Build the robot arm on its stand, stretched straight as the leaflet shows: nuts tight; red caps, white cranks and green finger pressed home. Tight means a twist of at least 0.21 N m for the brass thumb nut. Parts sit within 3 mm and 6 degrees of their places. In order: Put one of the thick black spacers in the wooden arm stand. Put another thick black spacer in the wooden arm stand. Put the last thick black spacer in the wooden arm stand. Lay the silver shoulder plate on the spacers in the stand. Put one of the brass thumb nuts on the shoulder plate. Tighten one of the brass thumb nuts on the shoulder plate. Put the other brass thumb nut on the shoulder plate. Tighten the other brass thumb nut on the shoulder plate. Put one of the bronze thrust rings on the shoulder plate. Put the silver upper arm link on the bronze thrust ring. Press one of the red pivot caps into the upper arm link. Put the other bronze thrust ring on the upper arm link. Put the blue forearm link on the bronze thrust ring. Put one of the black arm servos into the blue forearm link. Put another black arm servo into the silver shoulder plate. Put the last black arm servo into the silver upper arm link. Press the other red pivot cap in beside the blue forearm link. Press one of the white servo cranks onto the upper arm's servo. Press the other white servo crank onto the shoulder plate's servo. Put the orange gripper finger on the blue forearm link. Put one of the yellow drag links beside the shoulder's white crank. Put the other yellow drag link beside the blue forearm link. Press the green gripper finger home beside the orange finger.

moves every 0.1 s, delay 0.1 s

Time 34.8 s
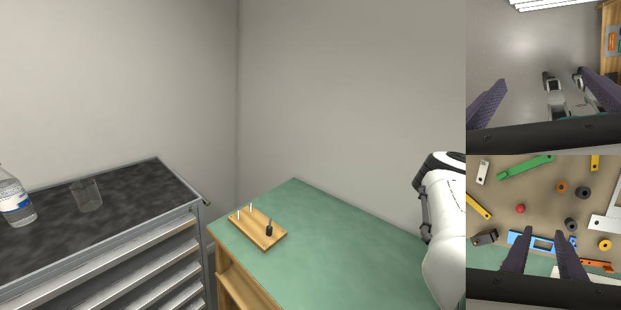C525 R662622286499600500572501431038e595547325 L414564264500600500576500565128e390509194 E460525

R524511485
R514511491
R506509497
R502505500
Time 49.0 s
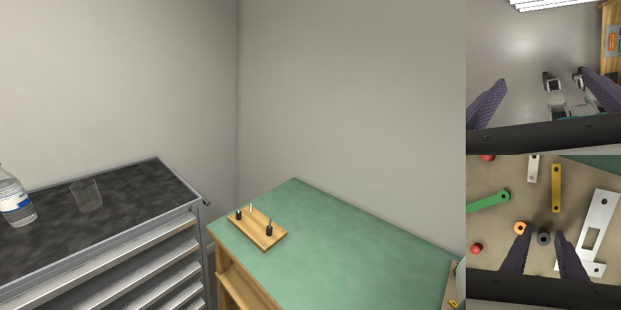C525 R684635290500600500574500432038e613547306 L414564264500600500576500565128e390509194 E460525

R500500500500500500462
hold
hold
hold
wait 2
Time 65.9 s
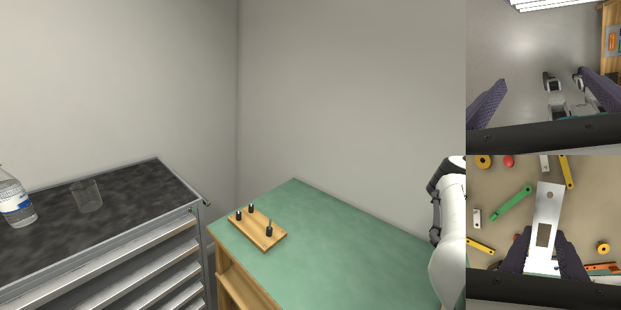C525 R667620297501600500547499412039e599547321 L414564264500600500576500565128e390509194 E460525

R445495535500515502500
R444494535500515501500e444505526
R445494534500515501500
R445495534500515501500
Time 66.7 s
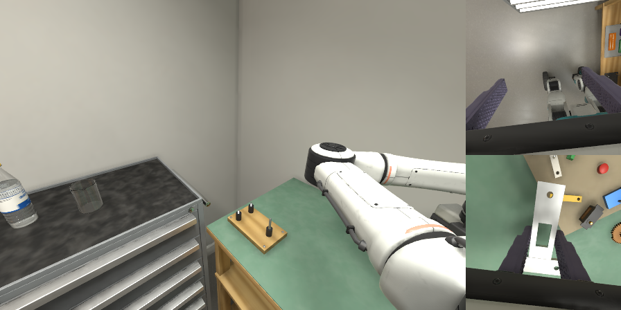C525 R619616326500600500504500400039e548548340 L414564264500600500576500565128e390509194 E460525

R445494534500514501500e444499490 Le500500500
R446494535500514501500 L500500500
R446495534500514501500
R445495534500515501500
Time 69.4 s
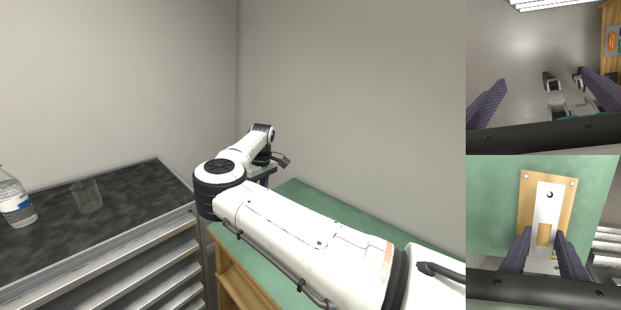C525 R519615388499600500423500436039e494547317 L414564264500600500576500565128e390509194 E460525

hold
hold
R501500500
R501502500
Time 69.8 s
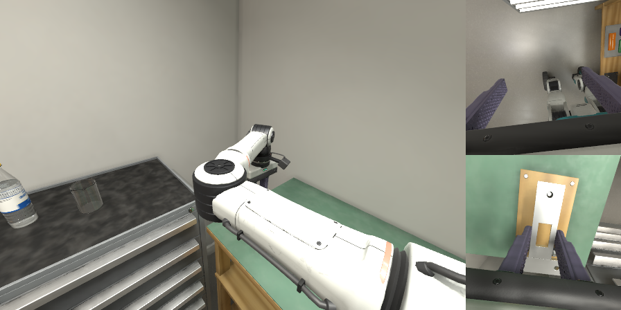C525 R519616388499600500423500436039e494547317 L414564264500600500576500565128e390509194 E460525

R501504500
R500505500
R500503500
hold
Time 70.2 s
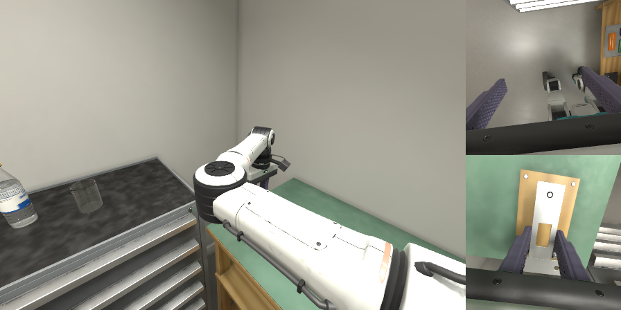C525 R519618388499600500423499436039e494548317 L414564264500600500576500565128e390509194 E460525

hold
R500506500
R500513500
R500513500
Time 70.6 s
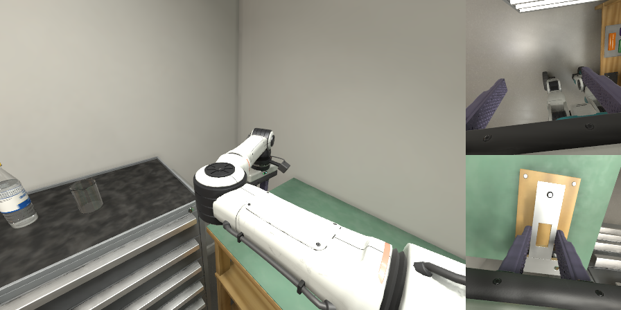C525 R519620388499600500423500436039e494549317 L414564265500600500576500565128e390509194 E460525

R500509500
R500507500
R500506500
R500503500
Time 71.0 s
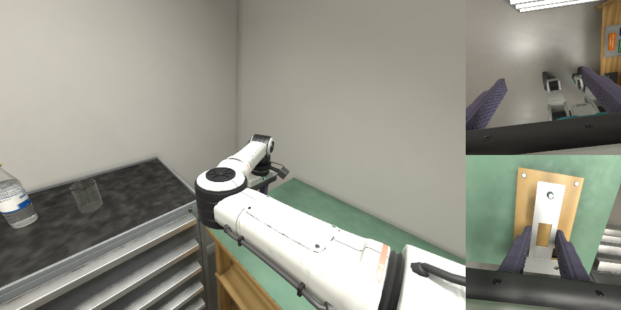C525 R519624388499600500423499436039e494551317 L414564264500600500576500565128e390509194 E460525

hold
hold
R500504500
R500508500
R500508500
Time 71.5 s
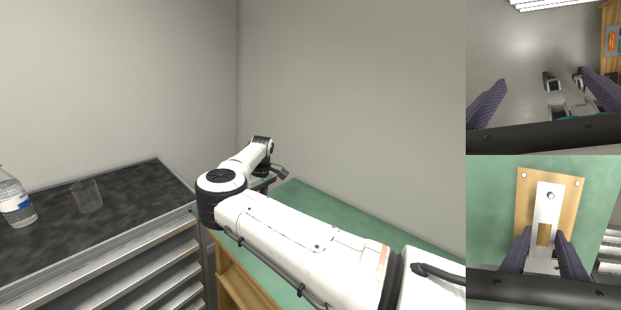C525 R519625388499600500423500436039e494552317 L414564264500600500576500565128e390509194 E460525

R500505500
R500503500
hold
hold
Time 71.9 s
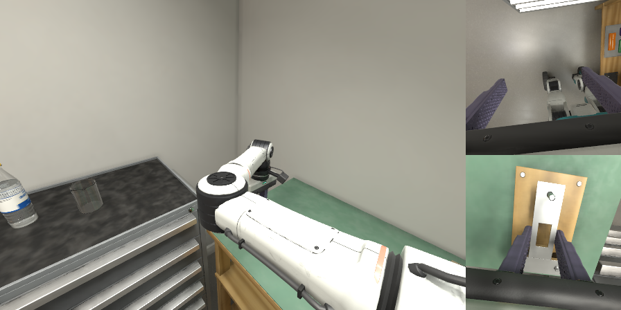C525 R519628388499600500423499436039e494553317 L414564264500600500576500565128e390509194 E460525

hold
hold
hold
R499500500
hold
hold
hold
R500501500500500500510
R500501500500500500509
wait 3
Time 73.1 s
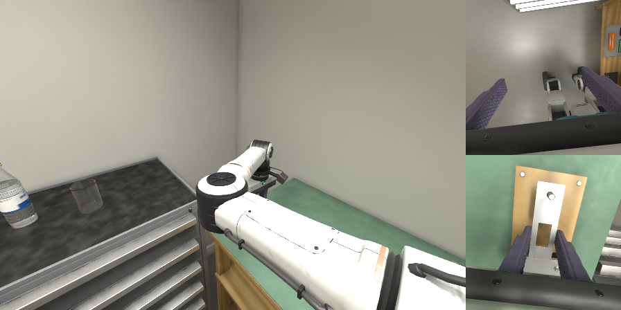C525 R519628388499600500423500436043e494553317 L414564265500600500576500565128e390509195 E460525

hold
R500495500
R501488500
R509479497500502500500
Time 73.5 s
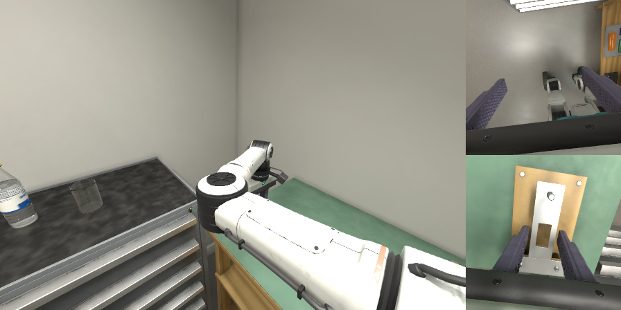C525 R519628388499600500423500436048e494553317 L414564264500600500576500565128e390509194 E460525

R524470492500506500500
R539468487500510500500
R550473483500513500500
R557483480499515500490
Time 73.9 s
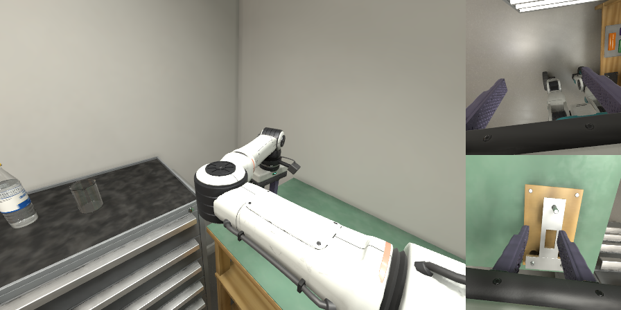C525 R528616385499600501418500443048e494548318 L414564265500600500576500565128e390509195 E460525

R560495479499516500500
R561503479499517499500
R562506478499517499500
R562505478500516499500
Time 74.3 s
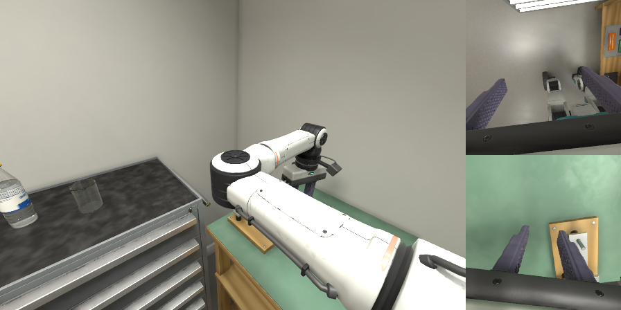C525 R554612376499600500407499464048e501546324 L414564265500600500576500565128e390509194 E460525

R562505479500516499500
R562505479500516499500
R562505479500516500500
R562505479500516500500
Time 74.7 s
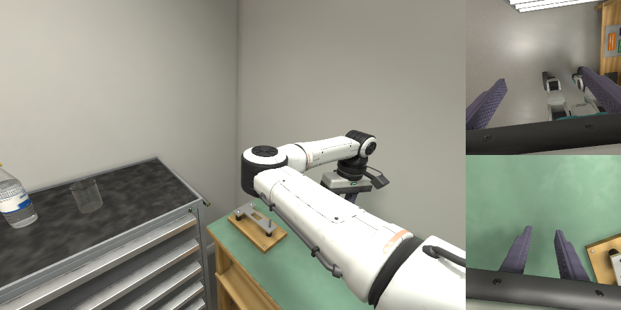C525 R582615367500600500401500488038e515547332 L414564264500600500576500565128e390509194 E460525

R562505479500516499500
R562505478500517499500
R562505478500517499500
R562505479500516499500
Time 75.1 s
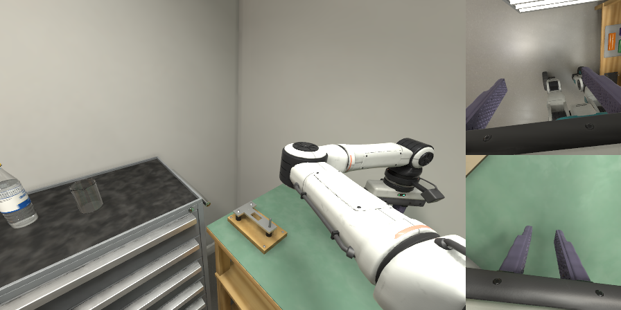C525 R609617358499600500401499513038e537548339 L414564264500600500576500565128e390509194 E460525

R562504479500516499500e557505498
R562504479500516499500e559505493
R562505479500516499500e560502487
R562505479500516499500e559499482
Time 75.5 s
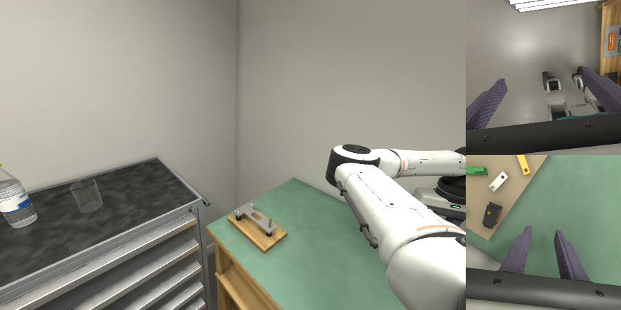C525 R637619349500600500407500537038e563549339 L414564264500600500576500565128e390509194 E460525

R562505479501517499500e560500475
R557508481501516499500
R551512482500513499500
R541517486500510499500
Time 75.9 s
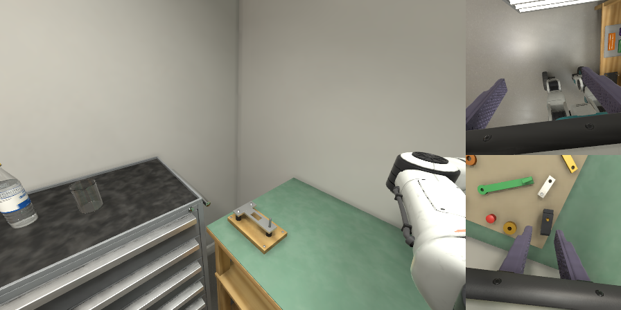C525 R664622340499600499419500559038e590549328 L414564265500600500576500565128e390509194 E460525

R529519491501508499500
R517517496501505499500
R508513500
R502509502
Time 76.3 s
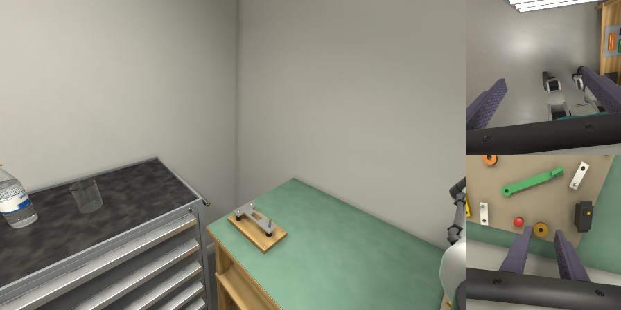C525 R677629335499600500427500569038e606548315 L414564265500600500576500565128e389509194 E460525

hold
hold
hold
R500504499
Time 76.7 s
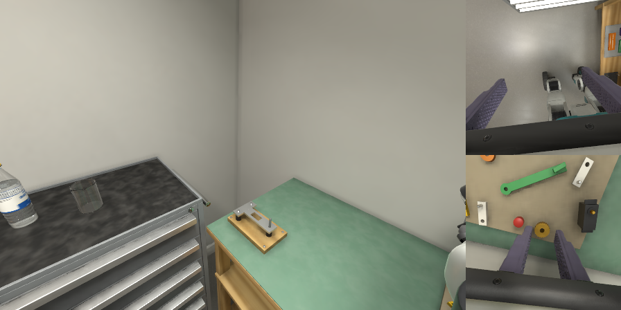C525 R678631335500600500427500569038e608548313 L414564264500600500576500565128e390509194 E460525

R500509498
R500512498
R501512499
R501509500
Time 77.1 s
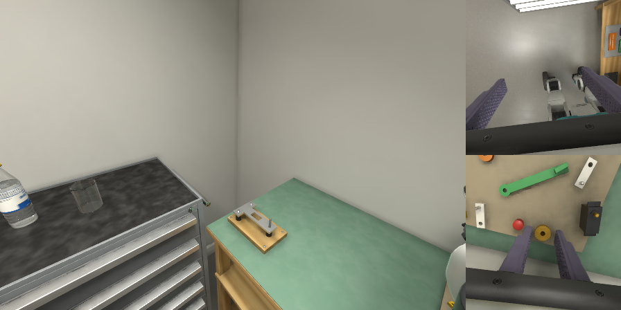C525 R677635335500600500427500569038e609548312 L414564264500600500576500565128e390509194 E460525

R500506501
hold
hold
hold
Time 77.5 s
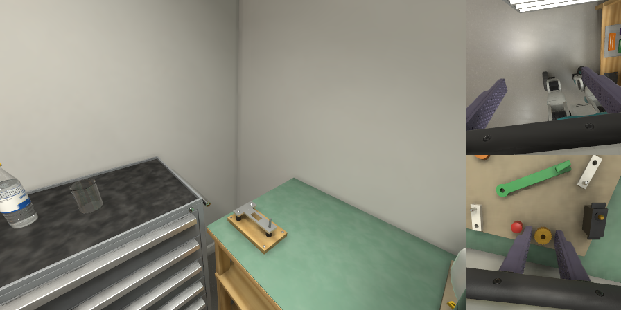C525 R678638335500600500427500569038e610548310 L414564264500600500576500565128e390509194 E460525

R500500500500500500462
hold
hold
hold
hold
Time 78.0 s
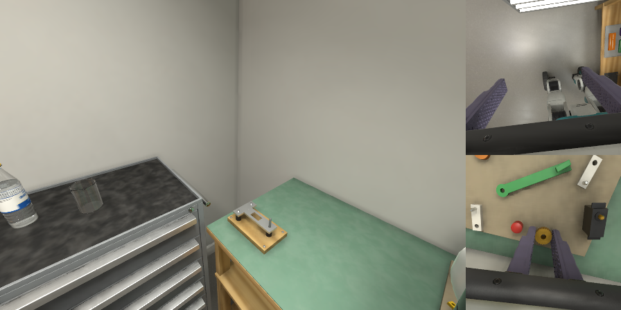C525 R678638335500600500427500569026e610548310 L414564264500600500576500565128e390509194 E460525

hold
R500496500
R500489500
R500484500
R500482500
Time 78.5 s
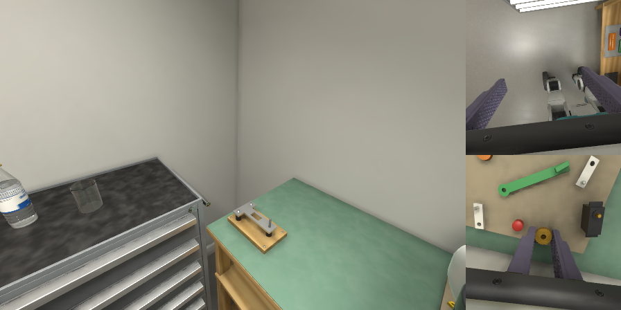C525 R678635335500600500427500569026e609548312 L414564264500600500576500565128e390509194 E460525

R500487500
R500494500
hold
hold
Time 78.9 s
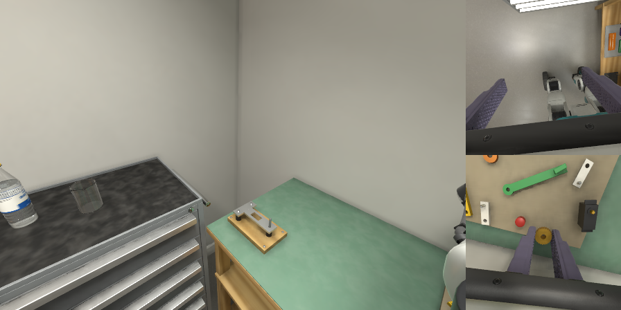C525 R678630335500600500427500569026e607548314 L414564264500600500576500565128e390509194 E460525

R497494500500497500500
R494487501500493500500
R485484505500485500500
R477484508500476500500
